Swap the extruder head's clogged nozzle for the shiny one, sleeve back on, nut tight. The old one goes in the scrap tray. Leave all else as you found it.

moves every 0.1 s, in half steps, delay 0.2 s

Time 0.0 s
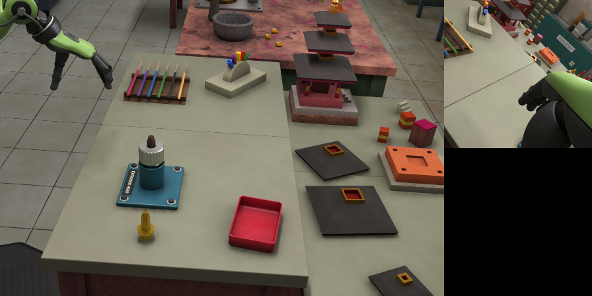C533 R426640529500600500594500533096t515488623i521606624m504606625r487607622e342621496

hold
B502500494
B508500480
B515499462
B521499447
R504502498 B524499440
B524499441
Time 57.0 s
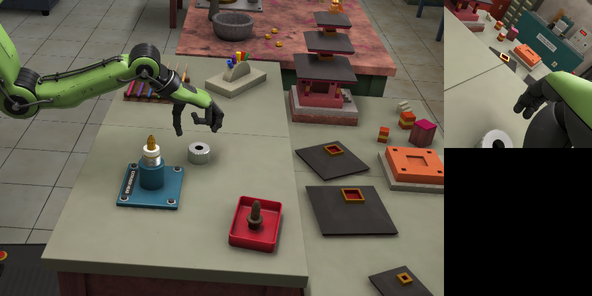C533 R496669528507600501597493524069t515505624i524588625m507589625r490540566e399639512

R503548500499500508500t500506500i500495500m500495500
R500534500499500506500t500505500i500495500m500495500
R500522500t500505500i500495500m500495500
R500512500i500495500m500495500
Rt500504500i500495500m500495500
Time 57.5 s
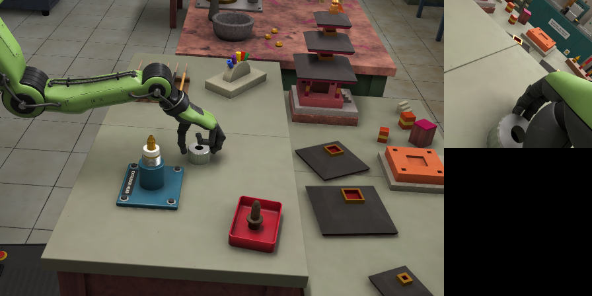C533 R496681528500600500597500524054t515512624i524581625m506581625r490540566e401638511

Rt500503500i500499500m500499500
Rt501512499i500495500m500495499r500500498
Rt501520497i499492499m500492498r500500497
Rt501522497i499490499m500490498
Rt501523496i499488498m499488497r500500497
Rr500500497
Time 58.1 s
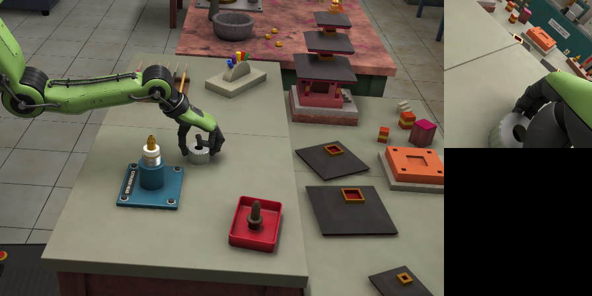C533 R496681528500600500597500524050t515514624i524579625m507579625r490540564e401639511

R500498500t502522496
R500482500r500500497
R500462500
R499434496r500501497
R493414490
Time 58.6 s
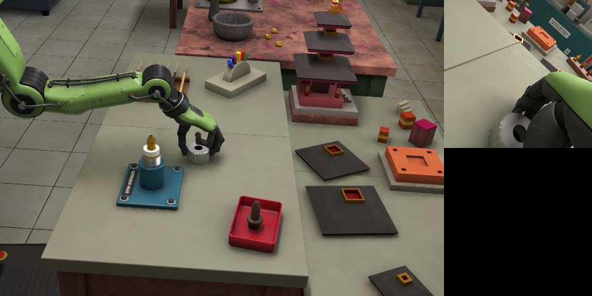C533 R496679528500600500597500524049t515514624i524578625m506579625r490540559e401638511

R483404480500504500500
R475404469500508500500m500489498r500501499
R467410457500512500500
R460418450500516500500
R453430440500520500500r499501499
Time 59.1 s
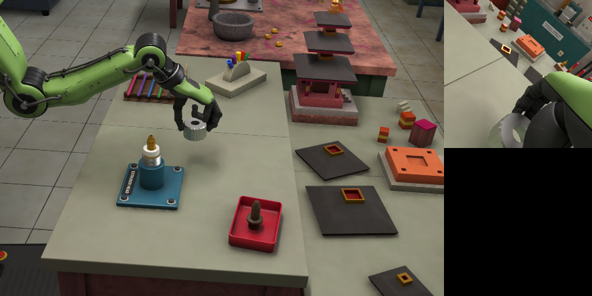C533 R492656522500600500598500520049t515514624i524578625m506579625r490542557e403638509

R448440434500526500500
R444454427500530503500
R442470428500532503500
R449490435500532500500
R457508447500526500500
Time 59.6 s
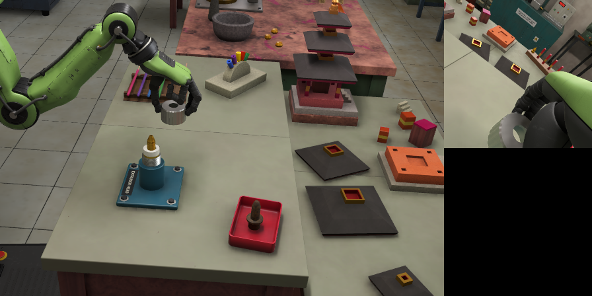C533 R479641506500600500600500498049t515514624i524578625m506579625r489543556e399640495

R473518465498516501500
R488522484
R497516495500502500500
R499506498
hold
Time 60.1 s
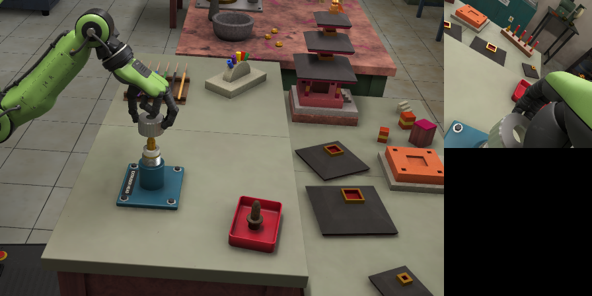C533 R471644496500600500598500482049t515514624i524578625m506579625r489543556e391642486

hold
R500510500
R501524502500498503500
R500530500
R500530500500498500500
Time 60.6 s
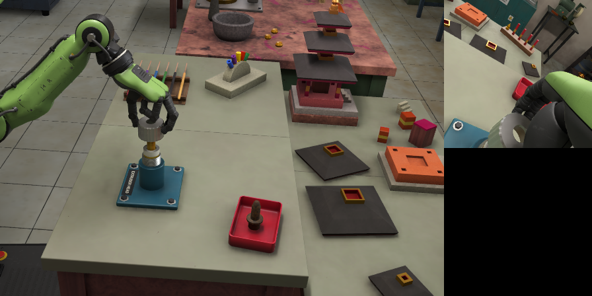C533 R471647496500600500598500482049t515514624i524578625m506579625r489543556e390642486

R500530500
R498530501
R498528501500498500500
R500522500
R500518500
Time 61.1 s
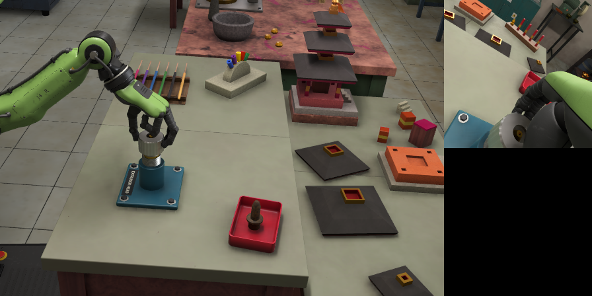C533 R471655496499600500599501483049t515514624i524578625m506579625r489543556e384643486

R498512501
R498506501
hold
hold
R500502500500498500500t500517497i499491499m500492498
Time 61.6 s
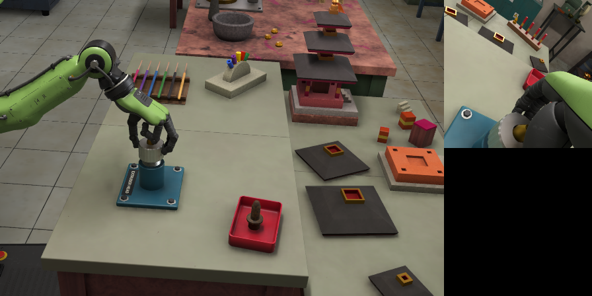C533 R471659496500600500599501484049t516514624i524578625m506579625r489543556e383643486

Rt500506500i500497500m500497500
R500502500500500500500t500499500i500501500m500501500
Rt500498500i500502500m500502500
Rt500497500i500503500m500504500
R503500505500498500500t500496500i500504500m500504500
R526500523500490500500t500492500i500508500m500508500r500498504
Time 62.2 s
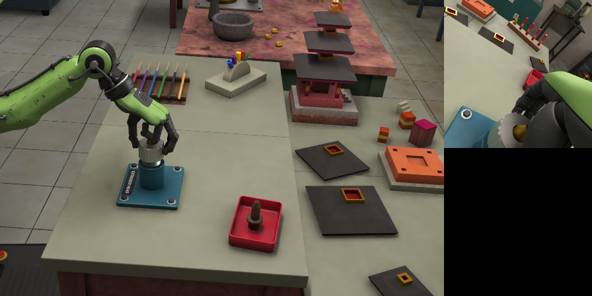C533 R471659496500600500599500484054t516511624i524581625m506581625r489543556e382643486

R552502539500484500500t500494500r501497506
R563502534500486500500t500497500r501498508
R564502514
R555500481499506498500t497506500r500500504
R541502454500518500500t494507500
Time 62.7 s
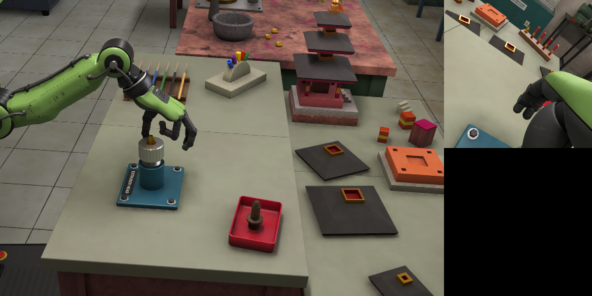C533 R483659502499600500600501493074t520500624i524588625m506589625r490540563e393642493

R518502436500524500500t492505500r500500502
R492504430500526500500t489501500
R465504439500524500500t490496500
R446504458500518500500t492492499
R439504489499506498500t497490499
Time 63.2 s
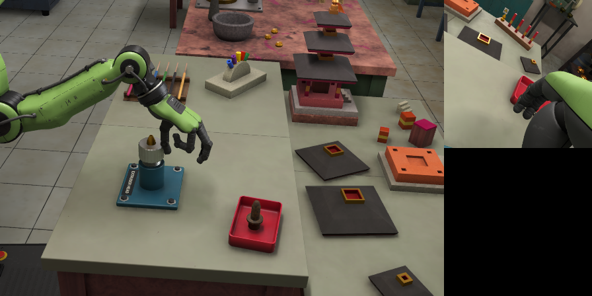C533 R485659486499600500596501471061t511513624i524588625m506589625r490540566e396639483

R444502518499494498500t501490499
R460502543500482500500t503492500
R480500561500474500500t506494500
R505500565500472500500t507497501
R527500559500476500500t508501501
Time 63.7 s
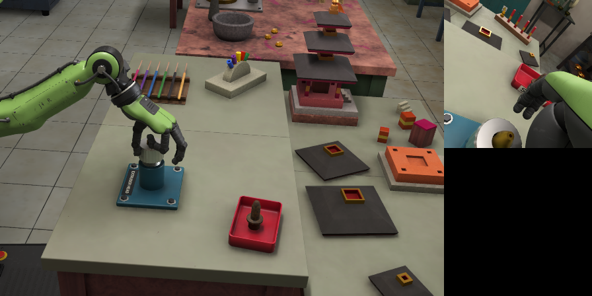C533 R474660493500600500598500481073t508500623i524588625m506589625r490540566e385643485

R547500538500484500500t507504501
R558500513t505507501
R555502481500508500500t501508501
R544502454500518500500t497509501
R519502437500524500500t493507500
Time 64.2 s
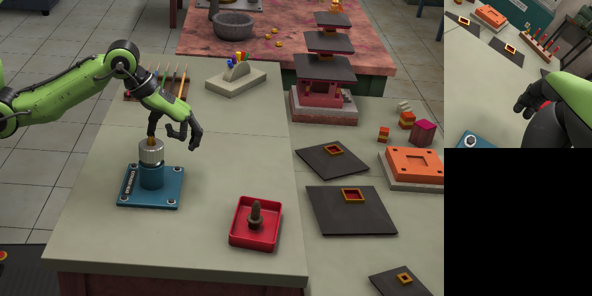C533 R487660499500600500599500489071t524503624i524588625m506589625r490540566e395641492

R495504430500526500500t491503500
R465504437500524500500t490499499
R444504456500518500500t491494499
R438506488500506500500t494490499
R441504517500494500500t499486500
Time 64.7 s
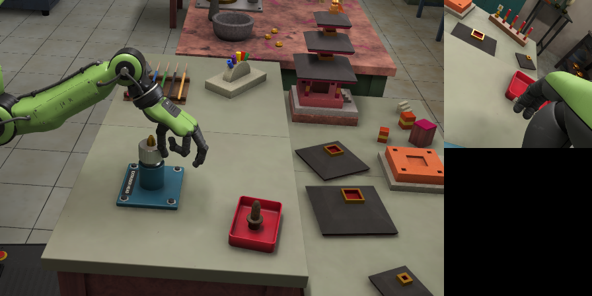C533 R483660486500600500596500471057t512516624i524588625m506589625r490540566e393640481

R458502544500484500500t503488500
R480500558500476500500t506492500
R508502563500474500500t508496500
R528502556500476500500t508500501
R547500538500484500500t506503501
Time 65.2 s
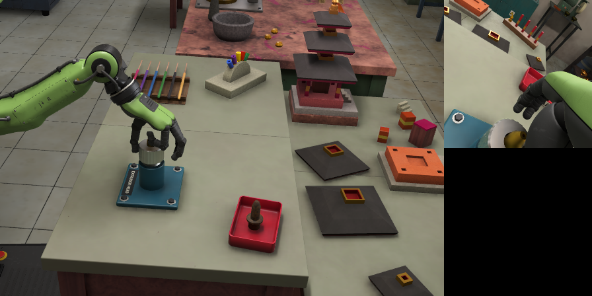C533 R475660497500600500599500486075t511498623i524588625m506589625r490540566e386643488

R556500514t503506501
R554502484500506500500t500508501
R544502454500518500500t497509501
R520502435500524500500t493507500
R494504429500526500500
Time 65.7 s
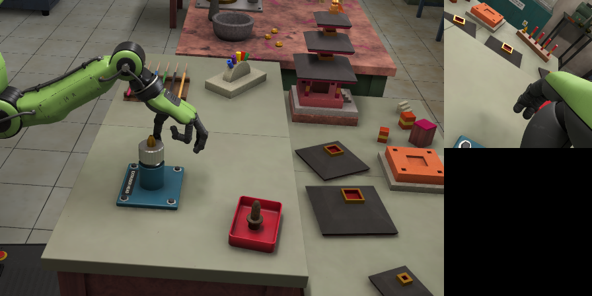C533 R489660496500600500599500485067t524507625i524588625m506589625r490540566e397640491

R463504438500524500500t490498499
R446504458500518500500t492494499
R438504488500506500500t495490500
R441504517500494500500t500488500
R460502543500484500500t504489500
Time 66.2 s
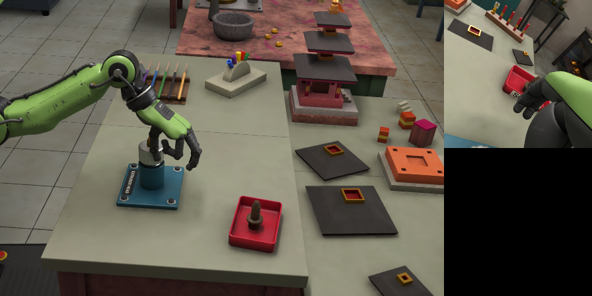C533 R480660486500600500596500471062t509512624i524588625m506589625r490540566e390641480

R479502554500478500500t507493500
R493500539500484500500t507497500
R498500514t507500501
Rt505502501
Rt504503501
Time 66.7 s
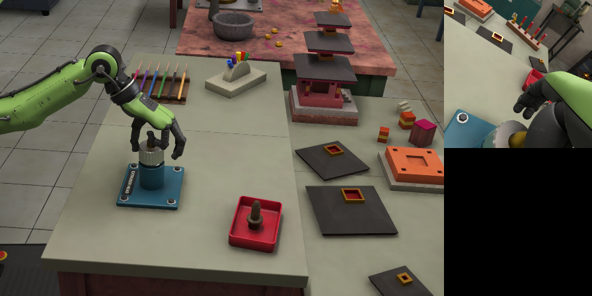C533 R474661495500600500599500483074t514499624i524588625m506589625r490540566e384643486

R502500503500498500500t503504500
R516500526500490500500t502505500
R530502545500482500500t501506500
R548500544500482500500
R562500525t499508501
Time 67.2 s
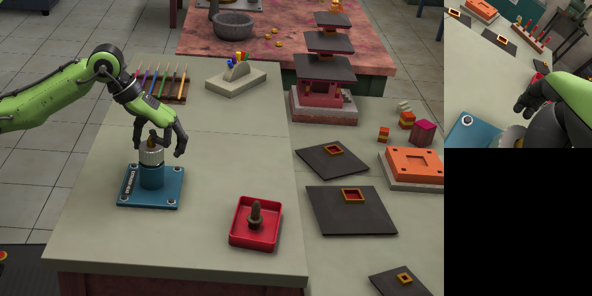C533 R478661501500600500600500492073t518500624i524588625m506589625r490540566e387643491

R558500486500506500500t498508501
R543500450500520500500t497506500
R516500430500526500500t496502500
R491500425500528500500t494499500
R464500432500528500500t494496500
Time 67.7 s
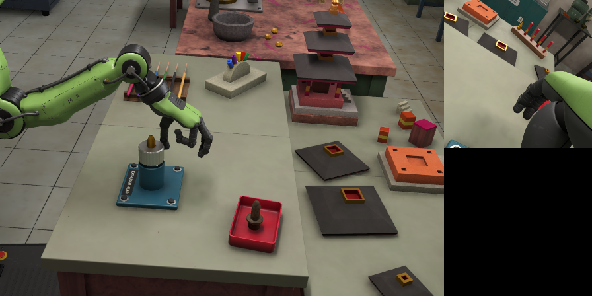C533 R489661492500600500598500480062t519512625i524588625m506589625r490540566e398640488

R445502446500524500500t494493499
R436502482500510500500t496491499
R436500521500492500500t498492499
R459500553500478500500t501497500
R481500567498470501500t503500500
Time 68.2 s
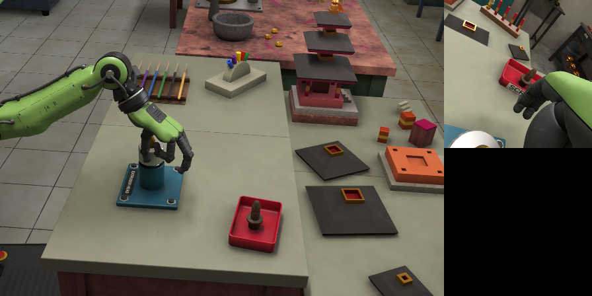C533 R475661487500600500596500472070t512504624i524588625m506589625r490540566e386641479

R485498552491466501500
R480496527484466502500
R483498510481466501500t503502501
R492500506480468499500t501504501i500497500m500496500
R498500504480468499500t500507500m500497499r500500499
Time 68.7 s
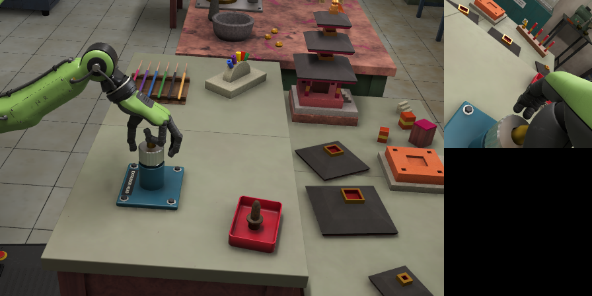C533 R471660496500599488600500503069t515505624i524588625m506589625r490540566e382643488

R499500506482472498500t499503500m500497500r499500500
R500500503489482498500t500505500i500497500m500497500r500500499
Rt500499500i500499500m500499500r500500501
R500500500
Rm500501500
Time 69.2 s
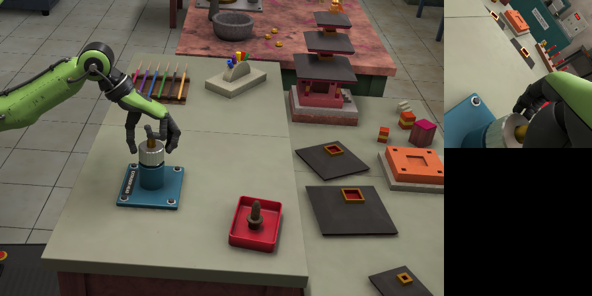C533 R471660496505597478598500520059t515510625i524584625m506584625r490540566e380644489

hold
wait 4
R500502503t500505500i500495500m500495500
R500504503
R500504500i500495500m500495500
Rt500504500i500495500m500495500
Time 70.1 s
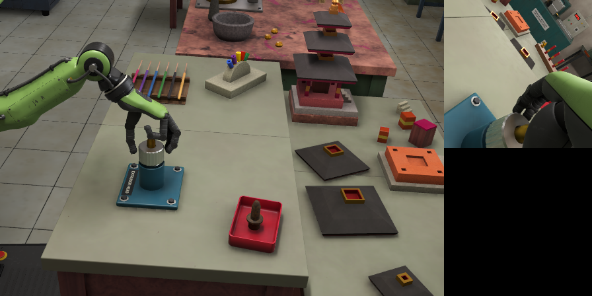C533 R471660496504598478598500519057t515511624i524582625m506583625r490540567e380644490

Rt500499500i500495500m501500500
Rt500511499i499495500m500495499r500500498
R500500500504504502500t501525495i499489498m500489497r500500497
R499500498507510503500t502536491i498484497m499483495
R500500497511516502500t503533492r500500497
R500500497514522502500t504534490i498481496m500481495r500500497
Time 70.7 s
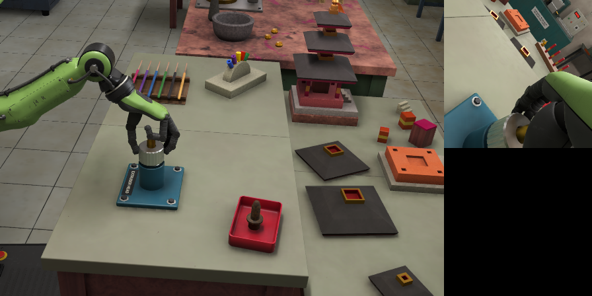C533 R471661496502598481599500515048t514516624i524578625m506580625r490540564e381644489

R502500496517526500500t505534491
R501500494517530500500r500500497
R499500496517530500500
R499500496519530499500m499482496r500501497
R498500494520530498500t507535490i497483497r500501497
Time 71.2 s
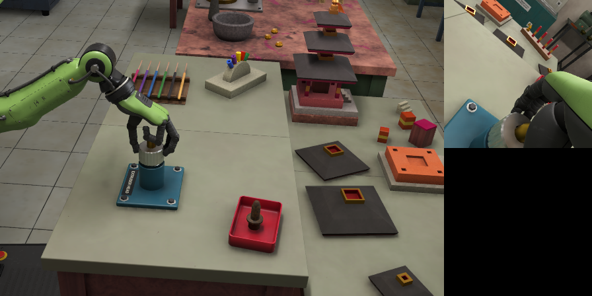C533 R471661496499600497599500490048t512515624i525577625m507579625r490540560e382643487

R497500495519530496500
R497500495517528496500t509535491r500501498
R497500495515524497500
R497500495512518496500t511535491i496482496r500501499
R498500497508514497500
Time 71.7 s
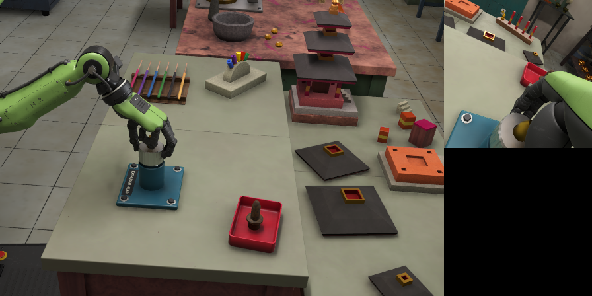C533 R471661496503599511595500468048t511516624i525577626m507580625r490542556e380643485

R498500497504508499500
Rt513535490r500501500
hold
hold
R498502497t507518497i498491498m499490498
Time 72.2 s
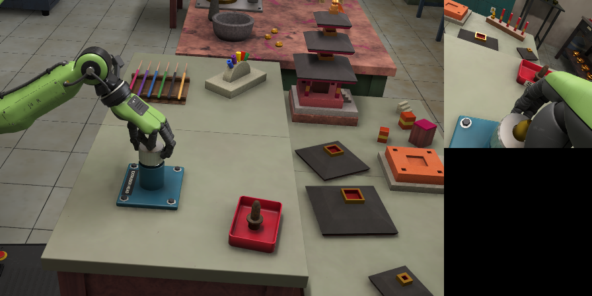C533 R471661496505599514593500464048t511516624i525577626m507579625r490543556e379643485

Rt499500500i500499500m500499500r500499500
Rt499499500i500502500m500501500
Rt500497500i500503500m500502500
R498498497t500497500i499504500m500503500
R499492498t501491500i499507500m500508501r500499502
R500476500500502500500t503490500i499510500m500511501r500499505
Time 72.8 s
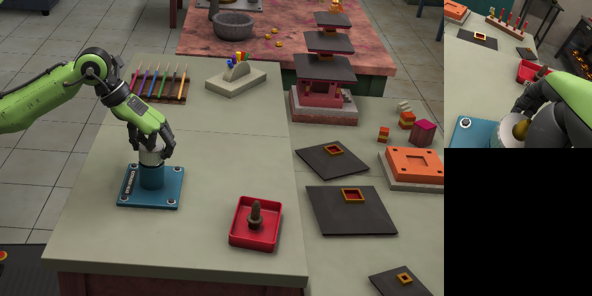C533 R471661496505599514593501463053t511513624i525581626m507582625r490542556e379643484

R500460500500504500500t503493500i499506499m499507500r500498507
R500450500499502498500t503498500m499500500r500498506
R499444498497500495500r500499505
R495444489491494487500m500498500
R491448480485488479500
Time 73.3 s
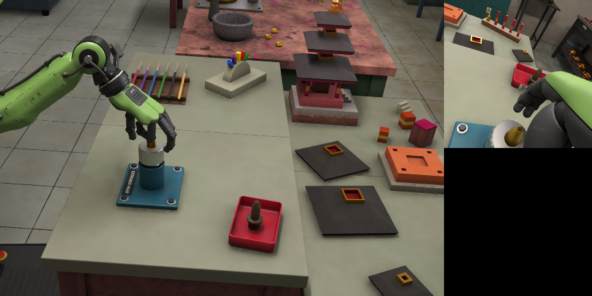C533 R470650495507599514592499462070t514504624i524589625m506589625r490540564e383642483

R489450474482486474500
R486452470482486474500r500500501
R488458469481488477500
R489466471481488479500
R493480476485490486500
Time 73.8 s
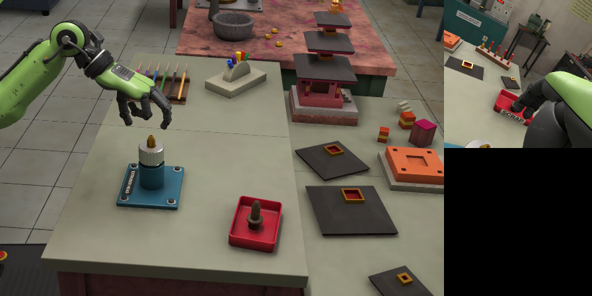C533 R468637488528596500593473475070t515505624i524589625m506589625r490540566e376640470

R495492482491494491500
R496498491497496495500
hold
R500500500500500500500
hold
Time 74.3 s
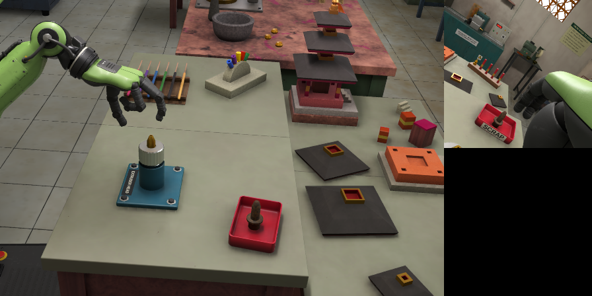C533 R467634483536593494592464482070t515505624i524589625m506589625r490540566e371635460

hold
hold
hold
R500502500
hold
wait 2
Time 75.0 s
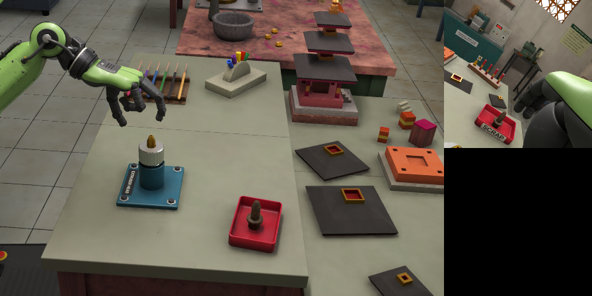C533 R467634483535593494592464482070t515505624i524589625m506589625r490540566e371635460

hold
hold
hold
hold
hold
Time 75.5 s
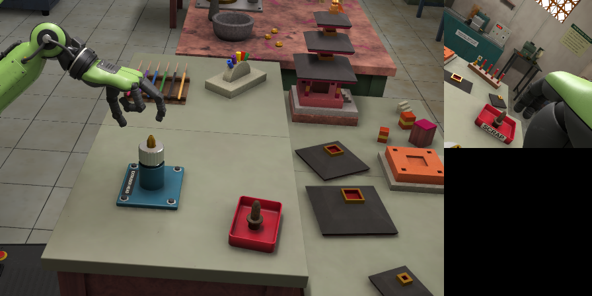C533 R467634483535593494592464482070t515505624i524589625m506589625r490540566e371635460

hold
hold
hold
hold
hold
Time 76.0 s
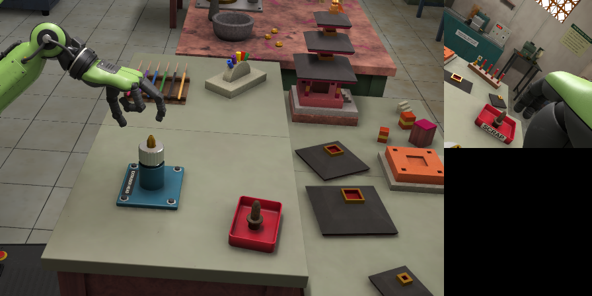C533 R467634483535593494592464482070t515505624i524589625m506589625r490540566e371635460

done
